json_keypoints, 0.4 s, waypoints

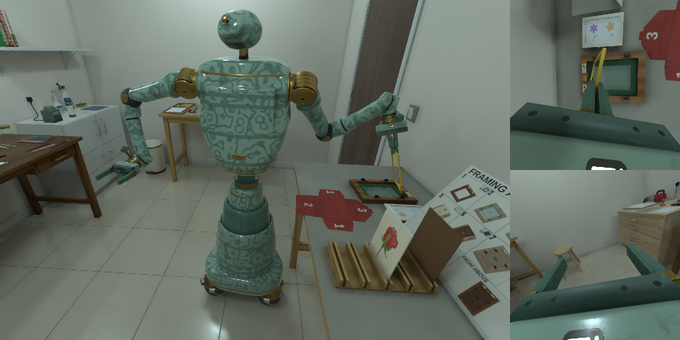R 282 -541 70, 99 -14 -7, -14 -99 -1, 110. L 10 655 204, 35 26 -90, -8 -95 -31, 4. Base. Camera 1053 225 573, -88 -15 -45, -18 98 2
{"right": {"points": [164.0, -524.2, 78.4, 291.8, -477.0, 70.8, 273.1, -605.6, 69.2]}, "left": {"points": [-32.4, 623.2, 311.8, 9.0, 643.5, 200.3, 10.8, 666.0, 207.6]}, "base": [0.0, 0.0, 0.000]}

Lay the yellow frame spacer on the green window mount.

{"right": {"points": [164.3, -524.1, 78.4, 292.1, -476.8, 70.8, 273.4, -605.5, 69.1]}, "left": {"points": [-27.9, 624.6, 290.4, 12.8, 646.3, 179.2, 14.1, 665.3, 185.2]}}
